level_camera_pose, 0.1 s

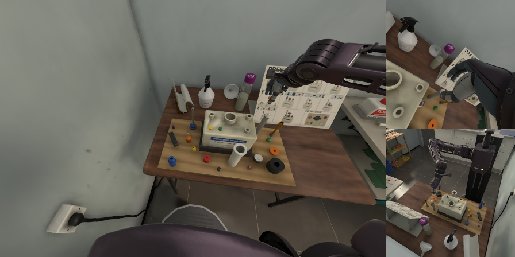R 278 319 381, -1 100 -1, 25 1 97, 36, tips 13 16 104, 20 64 106, 5 65 105, -9 34 56, -18 33 50. Base. Camera 606, 0 80 60, 100 0 0
R570580345499600499525501597036t500500500i500500500m500500500r500500500l500500500 B500500500

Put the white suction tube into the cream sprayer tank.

R580588350500600500528500596039t500498500i500501500m500501500l501500500
